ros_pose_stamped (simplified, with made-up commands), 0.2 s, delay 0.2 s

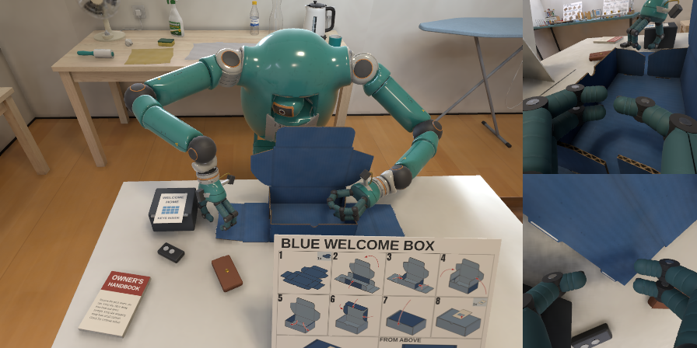R 570 -254 22, 25 13 -96, 64 72 26, 48, tips 0 -33 130, 12 32 130, -12 32 131. L 565 70 71, 37 -91 -19, -92 -34 -17, 6, tips 0 13 130, 12 -11 130, -12 -11 131. Base. Camera 1193 -158 734, -77 3 -64, 3 100 1
right_pose: {position: {x: 0.5702, y: -0.2537, z: 0.0217}, orientation: {x: 0.357, y: 0.923, z: 0.105, w: 0.096}}
right_gripper: {position: 0.0477}
right_thumb: {thumb_x: 0.0000, thumb_y: -0.0330, thumb_z: 0.1295}
right_index: {index_x: 0.0115, index_y: 0.0319, index_z: 0.1304}
right_middle: {middle_x: -0.0115, middle_y: 0.0318, middle_z: 0.1305}
left_pose: {position: {x: 0.5654, y: 0.0696, z: 0.0711}, orientation: {x: 0.600, y: -0.485, z: 0.558, w: 0.306}}
left_gripper: {position: 0.0064}
left_thumb: {thumb_x: 0.0000, thumb_y: 0.0125, thumb_z: 0.1299}
left_index: {index_x: 0.0115, index_y: -0.0105, index_z: 0.1302}
left_middle: {middle_x: -0.0115, middle_y: -0.0114, middle_z: 0.1312}
base: {forward: 0.0000, left: 0.0000, turn_left: 0.000}

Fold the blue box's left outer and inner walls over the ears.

right_pose: {position: {x: 0.5713, y: -0.2375, z: 0.0104}, orientation: {x: 0.358, y: 0.923, z: 0.105, w: 0.095}}
right_gripper: {position: 0.0475}
right_thumb: {thumb_x: 0.0000, thumb_y: -0.0330, thumb_z: 0.1297}
right_index: {index_x: 0.0115, index_y: 0.0320, index_z: 0.1303}
right_middle: {middle_x: -0.0115, middle_y: 0.0319, middle_z: 0.1303}
left_pose: {position: {x: 0.5642, y: 0.0688, z: 0.0597}, orientation: {x: 0.597, y: -0.476, z: 0.561, w: 0.319}}
left_gripper: {position: 0.0066}
left_thumb: {thumb_x: 0.0000, thumb_y: 0.0126, thumb_z: 0.1289}
left_index: {index_x: 0.0115, index_y: -0.0114, index_z: 0.1301}
left_middle: {middle_x: -0.0115, middle_y: -0.0104, middle_z: 0.1302}
base: {forward: 0.0002, left: 0.0000, turn_left: 0.000}
